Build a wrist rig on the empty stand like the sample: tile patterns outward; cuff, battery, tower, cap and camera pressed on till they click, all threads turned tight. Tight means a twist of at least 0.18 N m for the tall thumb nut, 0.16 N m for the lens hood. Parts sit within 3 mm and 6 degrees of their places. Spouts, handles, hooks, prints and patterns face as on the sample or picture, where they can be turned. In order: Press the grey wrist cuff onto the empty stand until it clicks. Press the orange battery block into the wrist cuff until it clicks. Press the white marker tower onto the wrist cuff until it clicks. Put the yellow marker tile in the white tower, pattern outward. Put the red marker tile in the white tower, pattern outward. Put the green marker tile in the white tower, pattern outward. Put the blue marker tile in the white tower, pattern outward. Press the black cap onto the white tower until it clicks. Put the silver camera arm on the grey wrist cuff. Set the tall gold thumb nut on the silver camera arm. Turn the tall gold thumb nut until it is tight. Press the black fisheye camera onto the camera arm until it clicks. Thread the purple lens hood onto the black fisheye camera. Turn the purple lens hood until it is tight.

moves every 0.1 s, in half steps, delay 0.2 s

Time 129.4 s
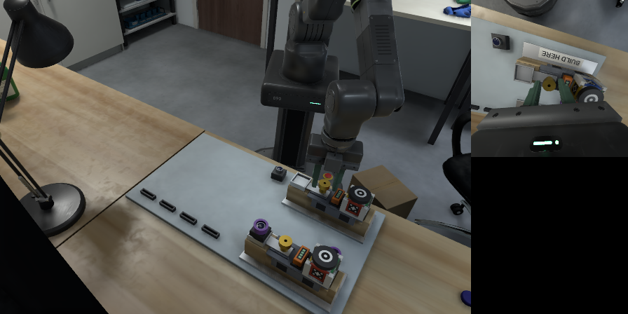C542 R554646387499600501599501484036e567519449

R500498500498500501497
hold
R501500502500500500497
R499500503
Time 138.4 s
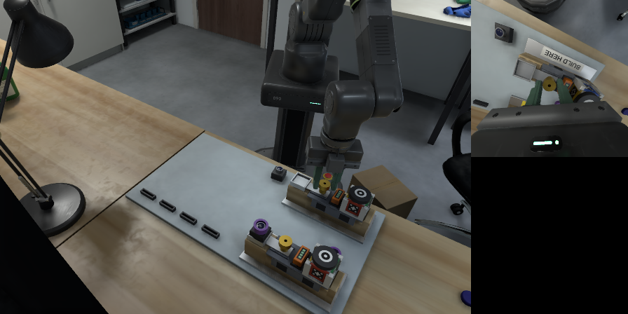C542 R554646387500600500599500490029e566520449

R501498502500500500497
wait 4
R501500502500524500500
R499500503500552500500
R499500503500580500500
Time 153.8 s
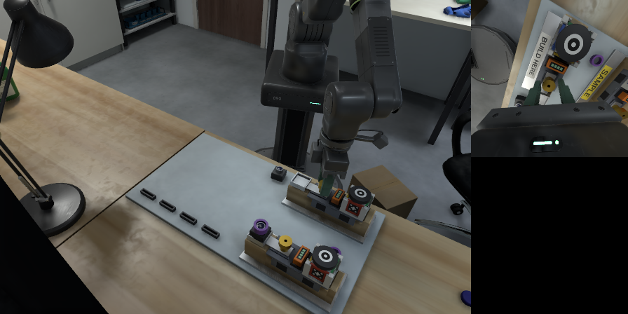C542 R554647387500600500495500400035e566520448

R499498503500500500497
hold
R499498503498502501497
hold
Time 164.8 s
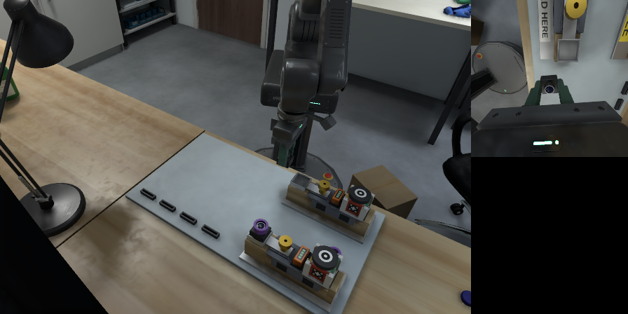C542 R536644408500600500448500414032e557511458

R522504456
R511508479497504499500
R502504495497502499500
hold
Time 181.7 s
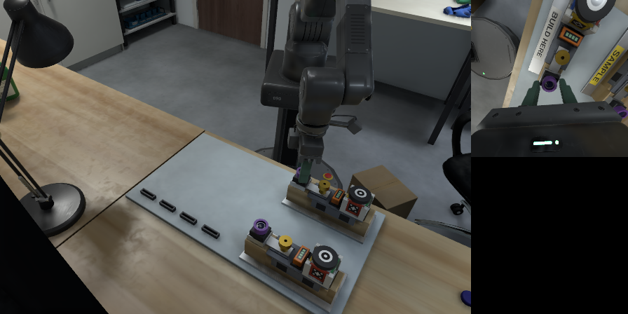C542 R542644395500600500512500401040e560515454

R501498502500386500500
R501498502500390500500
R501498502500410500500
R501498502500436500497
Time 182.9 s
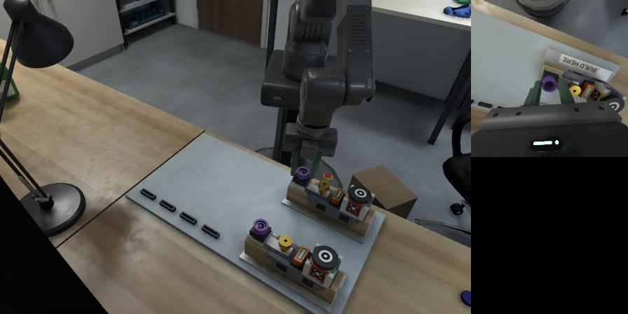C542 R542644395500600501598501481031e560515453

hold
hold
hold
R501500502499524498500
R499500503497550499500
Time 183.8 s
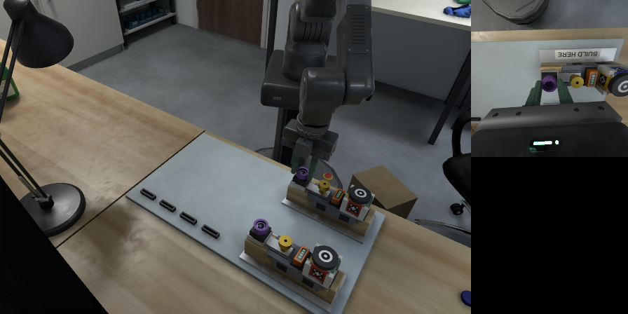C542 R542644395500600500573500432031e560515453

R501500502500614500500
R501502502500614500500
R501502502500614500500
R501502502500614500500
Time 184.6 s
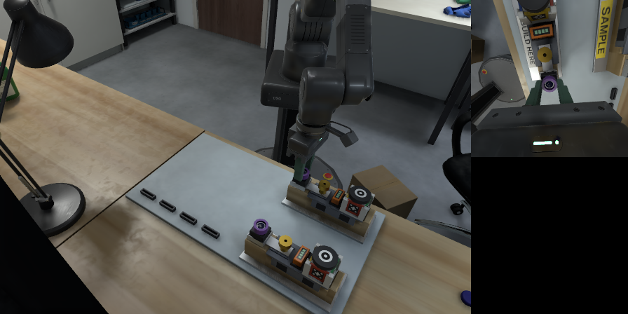C542 R542644396500600500423500436031e560515453

R502502499500614500500
R502502499498614501500
R500502500498614501500
R500502500500614500500
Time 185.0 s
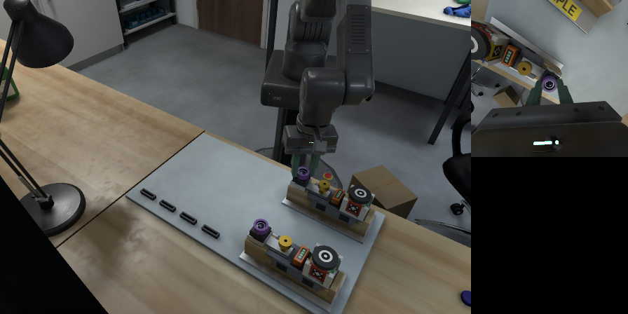C542 R542644396500600501400500505031e560515453

R500502500500614500500
R500502500498614501500
R500502500498614501500
R500502500500614500500
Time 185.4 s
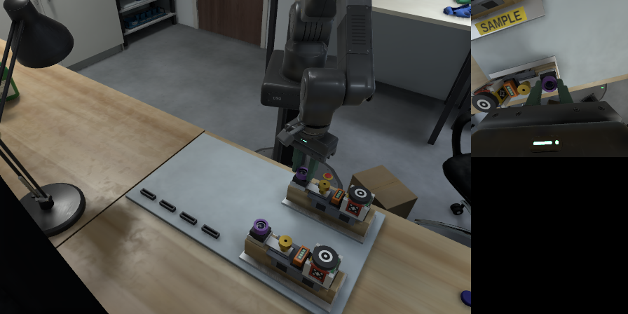C542 R543644395500600500446500584031e560515453

R500502500500614500500
R500502500498614501500
R498502501498614501500
R498502501500614500500
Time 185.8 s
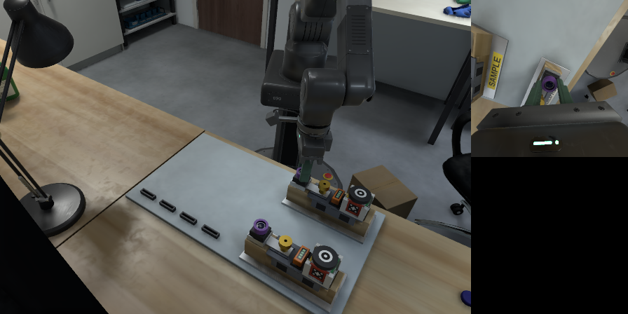C542 R543644395500600500528500596031e560516453

R498502501500614500500
R498502501498610501500
R499502503499592503500
R499502503500566500500
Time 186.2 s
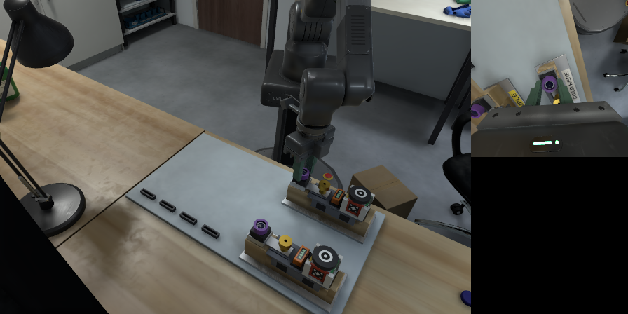C542 R542644395500600500590500543031e560516453

R499502503500536500500
hold
hold
hold
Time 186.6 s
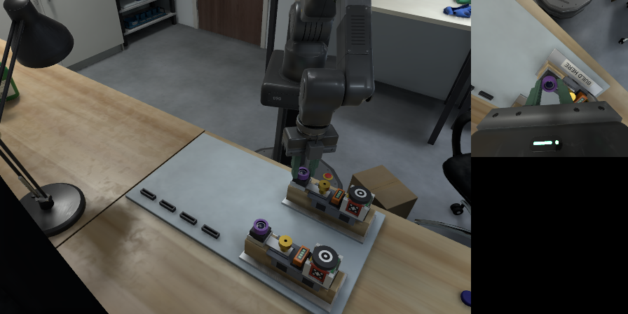C542 R542644395500600500599500513031e560516453

R501500502500498500509
hold
hold
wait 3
R499498503500488500500
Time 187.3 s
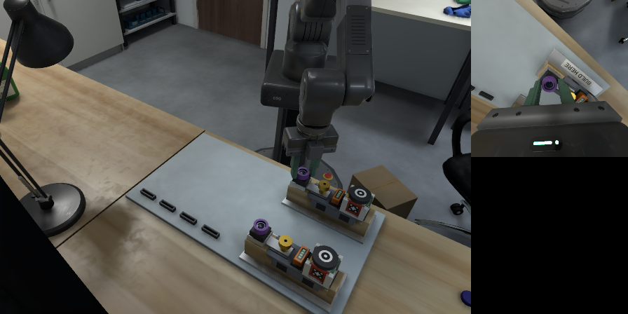C542 R542644395500600500599500514040e560516453

R499498503500466500500
R501498502500436500500
R501498502500408500500
R501498502500390500500
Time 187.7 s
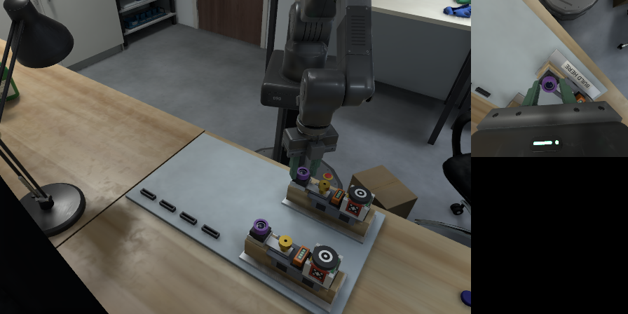C542 R542644395500600500595500531040e560516453

R501498502500386500500
R501498502500386500500
R499498503500386500500
R499498503500386500500
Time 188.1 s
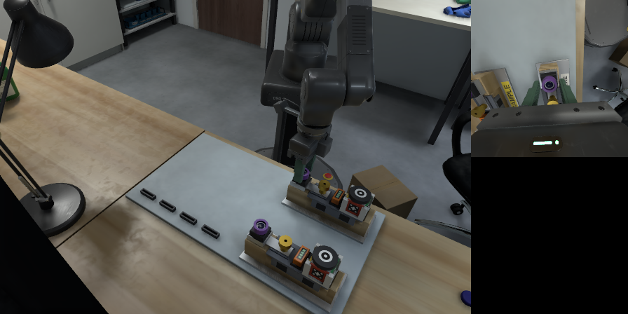C542 R543644395499600500544500590040e560515453

R499498503500386500500
R499500503502384499500
R499500503502384499500
R501500502500386500500
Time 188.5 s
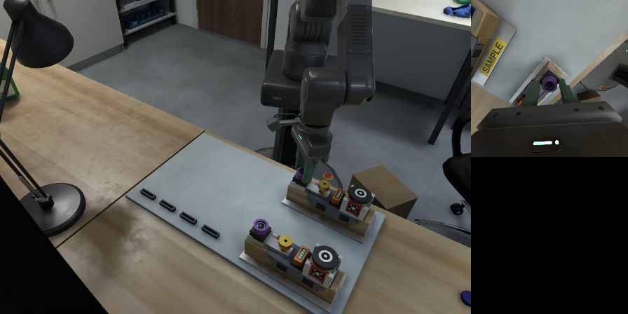C542 R542644395499600500461500592040e560515453

R501498502499386498500
R499498503500386500500
R498498501500386500500
R501498502500398500500
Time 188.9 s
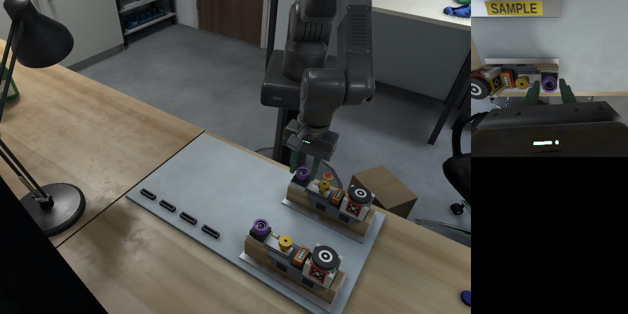C542 R542644395500600500405500531040e560515453

R499500503500420500500
R499500503500450500497
R498498501500478500500
R500498500
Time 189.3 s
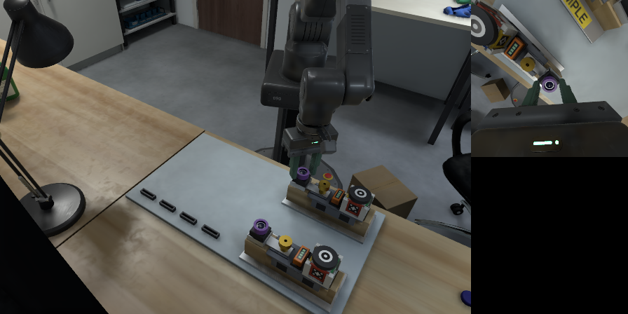C542 R542644395500600500407500464040e560515453

R501498502
hold
R501498502500500500497
hold
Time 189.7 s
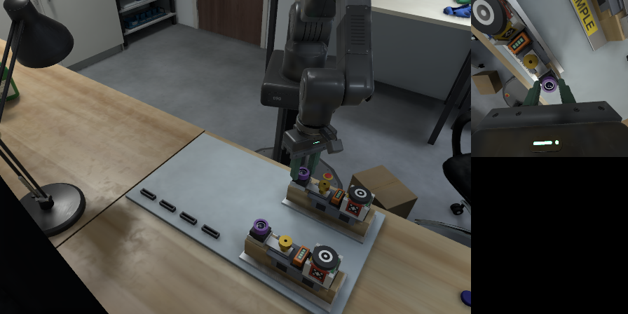C542 R542644395500600500409500459037e560515453

R499500503500500500497
hold
R499498503500502500497
hold
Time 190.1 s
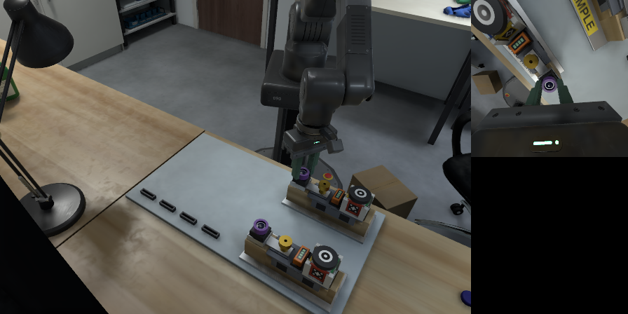C542 R542644395500600500409500459031e560515453

hold
hold
hold
R501500502500524500500
R501500502500550500500
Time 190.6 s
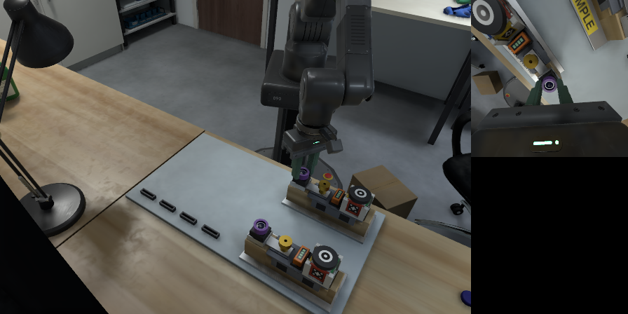C542 R542644395500600500408500460030e560515453

R501500502500580500500
R501500502500604500500
R501500502500614500500
R500502500500614500500
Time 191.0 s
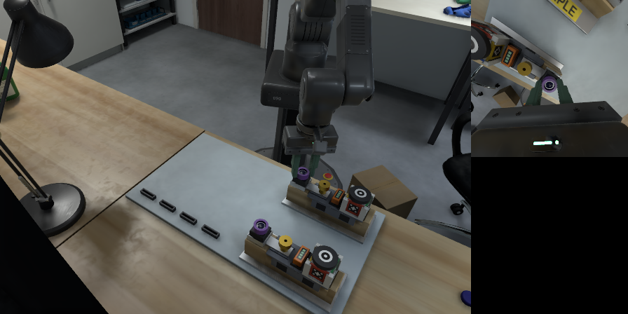C542 R542644395500600500401500515030e560515453

R500502500500616500500
R500502500498616501500
R500502500498616501500
R500502500500616500500
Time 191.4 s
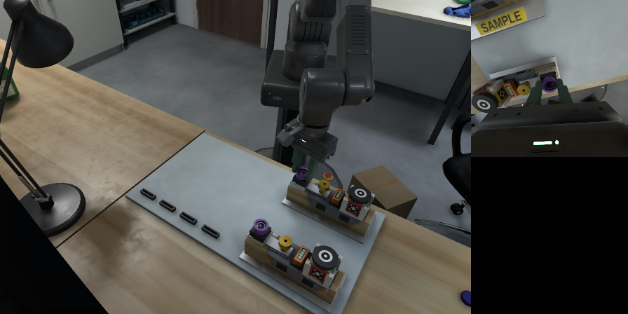C542 R542644395500600500446500584030e560516453

R500502500500616500500
R500502500500610500500
R500500500498590501500
R500500500498566501500
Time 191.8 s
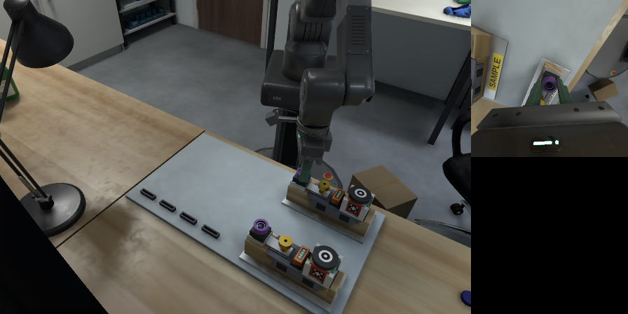C542 R542644395500600500518500598030e560516453

R500500500500536500500
R500500500500512500500
hold
hold
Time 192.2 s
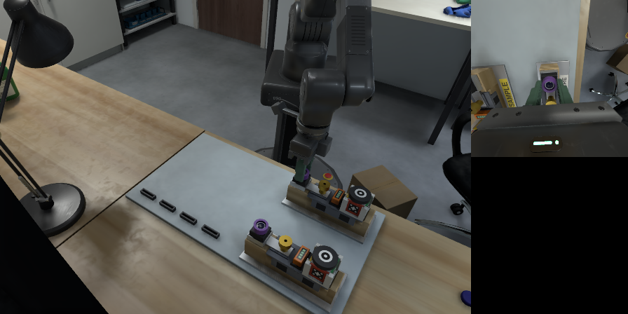C542 R542644395500600501556500583030e560516453

R500502500498510501493
R500502500498520501500
R500502500500524500500
R500502500500524500504
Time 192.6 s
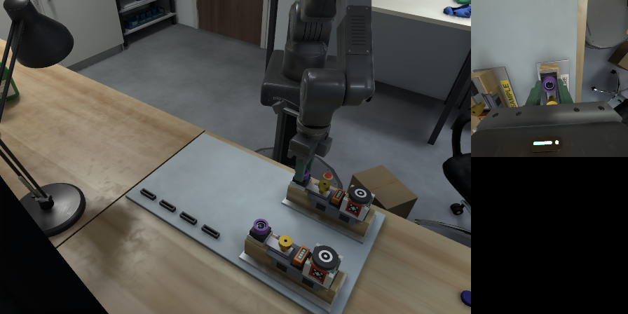C542 R542644395500600500561500579030e560516453

R500502500498516501500
hold
hold
hold
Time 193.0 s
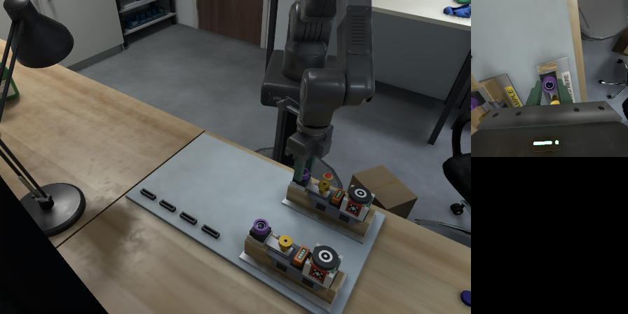C542 R542644395500600500571500570030e560516453

hold
R500502500500498500510
hold
hold
hold
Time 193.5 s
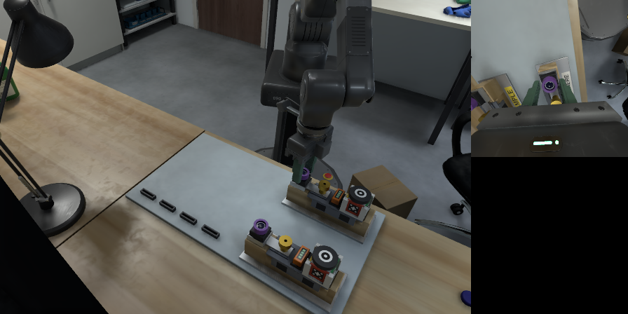C542 R542645395500600501571500570040e560516453

R499496503500488500500
R501496502500466500500
R501498502500438500500
R501498502499412498500
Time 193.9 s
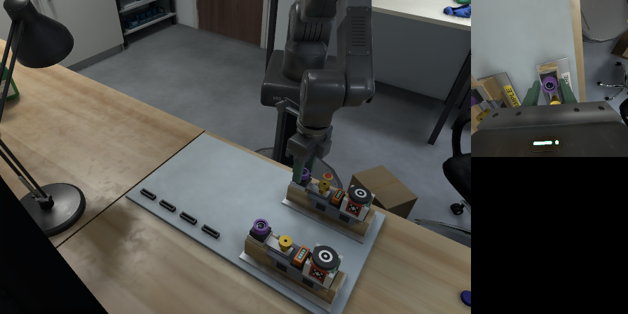C542 R542644395500600501562500578040e560516453

R499498503499398498500
R499498503500392500500
R499498503500390500500
R501498502500392500500
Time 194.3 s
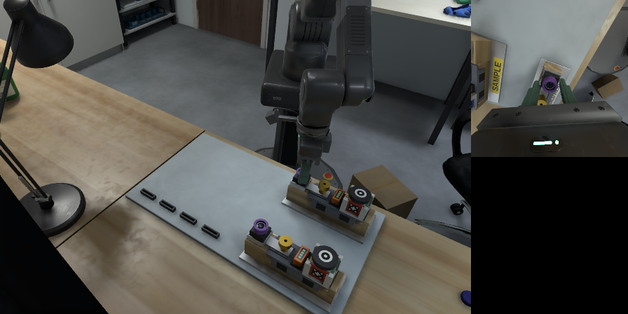C542 R542644395500600500495500600040e560516453

R499498503500392500500
R499498503500390500500
R499500503500390500500
R501500502500392500500
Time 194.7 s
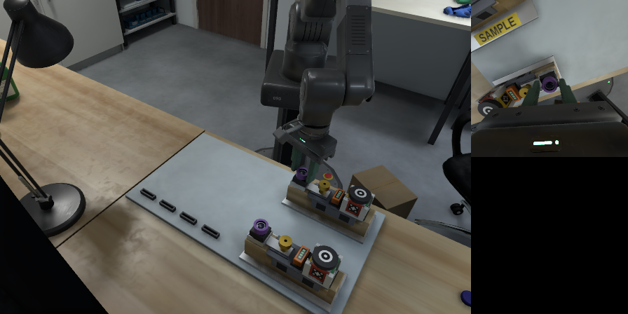C542 R542644395500600500424500565040e560515453

R501498502500392500500
R499498503500390500500
R499498503500390500500
R498500501500392500500
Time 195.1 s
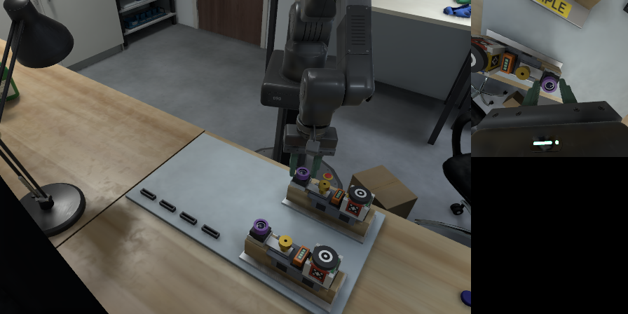C542 R542644395500600500401500489040e560515453

R500500500500392500500
R501498502500392500500
R501498502500402500500
R498498501500424500500
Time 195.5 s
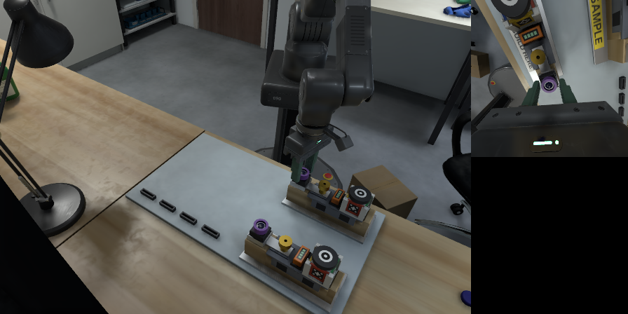C542 R542644395500600500439500421040e560516453

R498500501500452500497
R501498502500480500500
R501498502
R501498502500500500497
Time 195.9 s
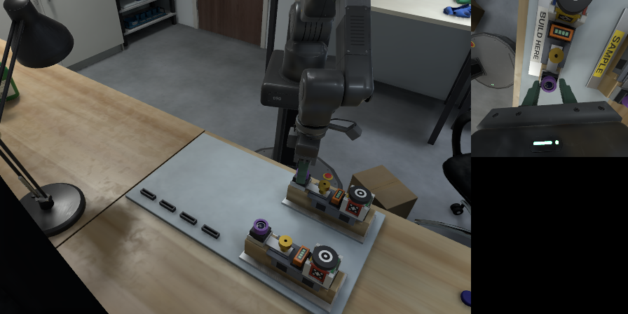C542 R542644395500600500474500404037e560516453

hold
R499498503500500500497
hold
R498498501500500500497
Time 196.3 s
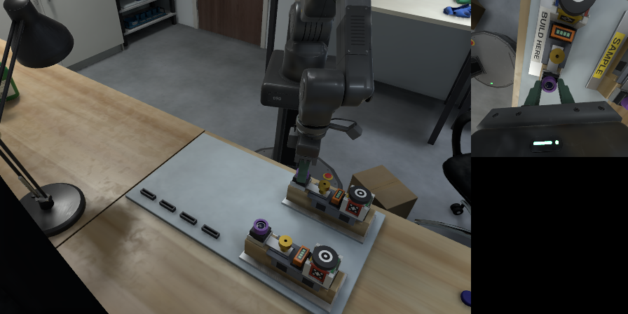C542 R542644395500600500474500403031e560516453

hold
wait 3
R500500500498524501500
R500500500498550501500
R500500500500576500500
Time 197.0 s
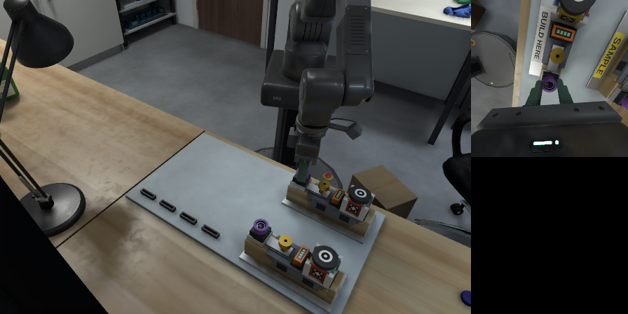C542 R542644395500600500468500405030e560516453

R500502500500598500500
R500502500498608501500
R500502500498606501500
R500502500500588500500
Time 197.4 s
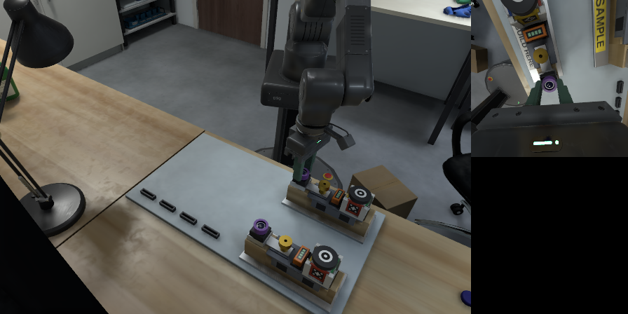C542 R542644395500600500417500445031e560516453

R499500503500566500500
R499500503500538500500
hold
hold
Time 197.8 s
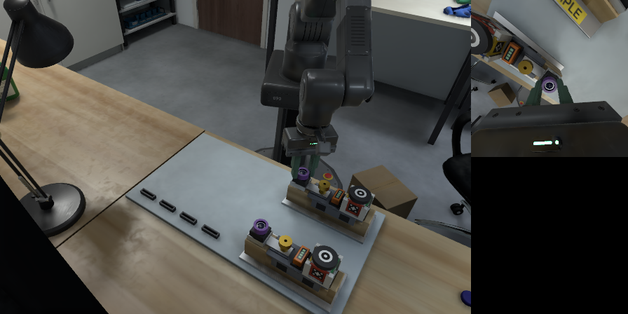C542 R542645395500600500401500489030e560516453

R501500502498512501493
R501500502498522501500
R499500503500526500500
R499500503500526500504
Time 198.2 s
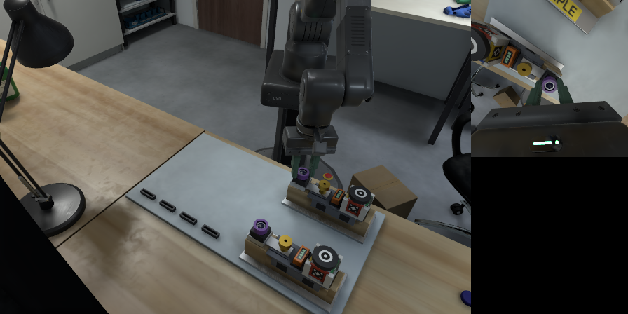C542 R542645395500600500400500499031e560516453

R501500502500520500500
hold
hold
hold
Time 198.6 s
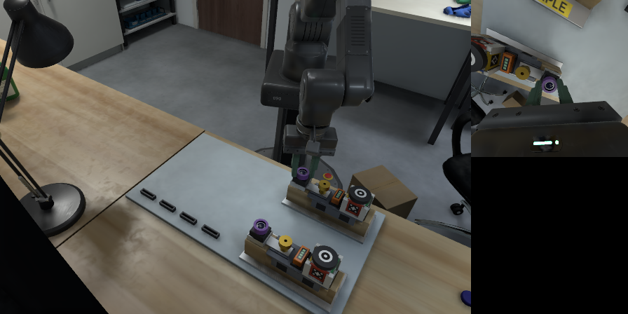C542 R542645395500600500400500510030e560516453

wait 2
R499500503500508500492
R499500503500516500500
R500500500500520500500
R500500500500518500500
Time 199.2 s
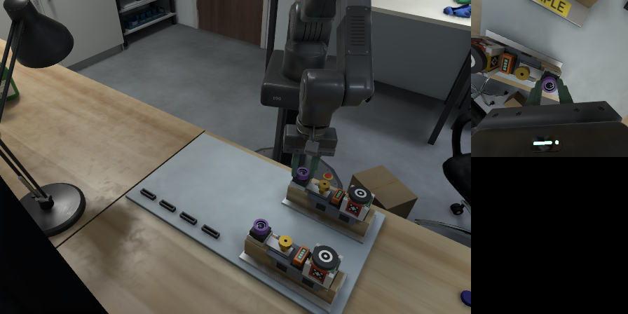C542 R542645395500600500401500515030e560516453

hold
R501500502498506501500
hold
hold
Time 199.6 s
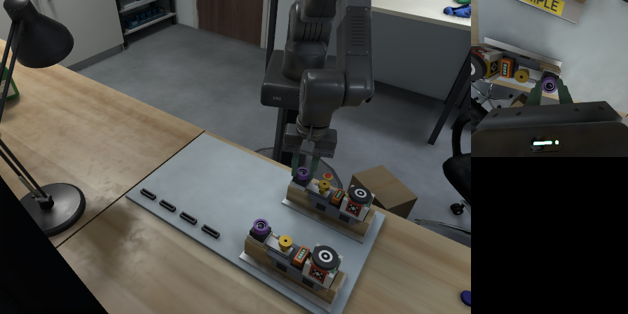C542 R542645395500600500402500522030e560516453

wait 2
R499500503500510500490
R499500503500516500500
R501502502500518500500
R500502500500518500500
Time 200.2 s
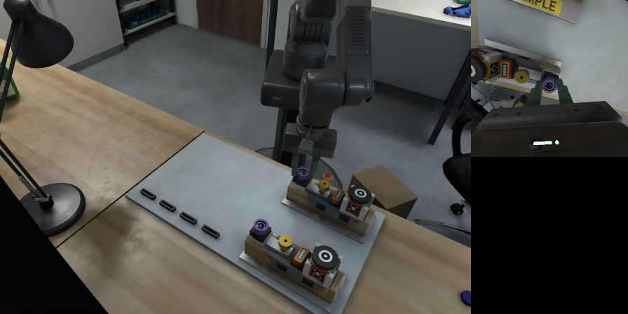C542 R542645395500600500404500527030e560516453

hold
R501502502500506500500
hold
hold
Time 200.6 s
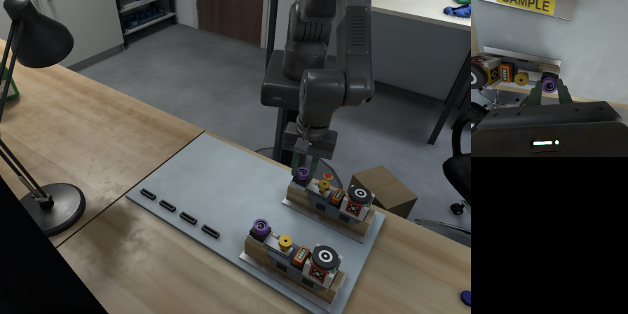C542 R542645395500600500406500534029e560516453

hold
hold
R501502502500502500511
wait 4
R499496503
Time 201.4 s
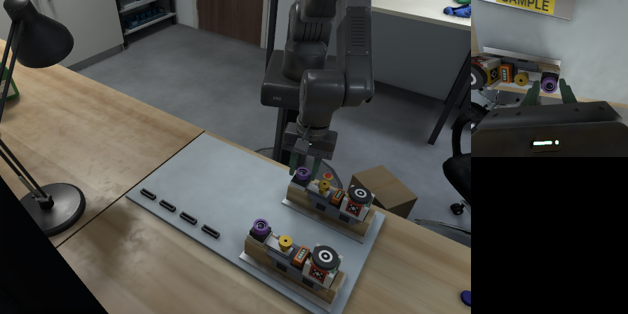C542 R542645395500600500406500534040e560516453

R499492503
R499484503
R500466500
R500444500
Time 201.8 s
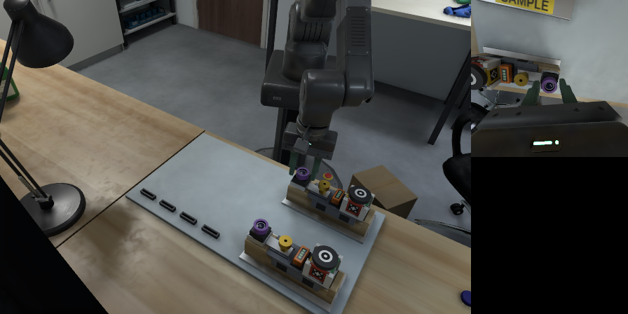C542 R542645395500600500406500534040e560516453

R501426502500500500520
R501414502
R501424502
R501446502
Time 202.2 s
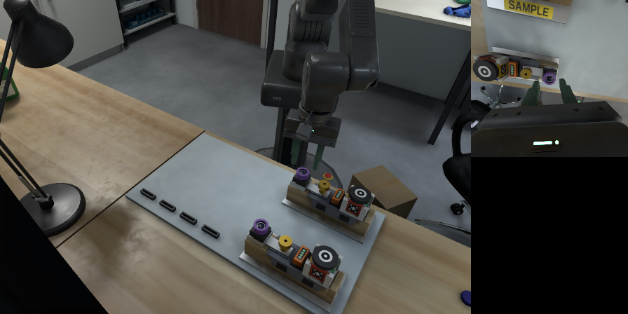C542 R542631395500600500406500534040e560509462

R499470503
R499488503
hold
hold
